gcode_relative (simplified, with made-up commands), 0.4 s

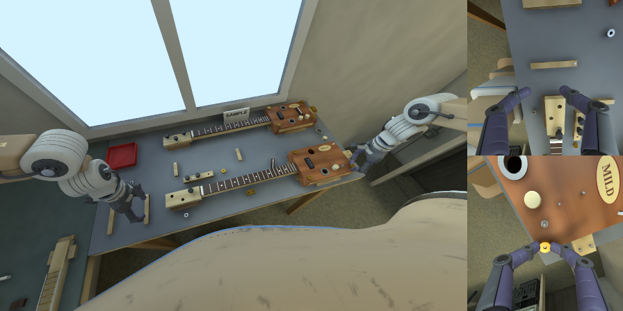R 266 -590 65, 0 0 -100, 90 -44 0, 12, tips 0 -15 145, 0 14 146. L 295 249 102, 0 0 -100, 100 0 0, 47, tips 0 32 146, 0 -32 146. Base. Head -14 57. Camera 83 -19 646, 52 -13 -84, -25 -97 0

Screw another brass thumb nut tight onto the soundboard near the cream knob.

T1 G91 G1 X0.6 Y0.6 Z0.0 A0.1 B0.2 C-0.3 S0.5
T1 M100 (thumb) 0.0 -14.1 7.5
T1 M100 (index) 0.0 22.3 13.6
T2 G91 G1 X8.2 Y4.9 Z-1.4 A0.0 B0.0 C0.0 S45.3
T2 M100 (thumb) 0.0 -2.9 0.3
T2 M100 (index) 0.0 3.2 0.0
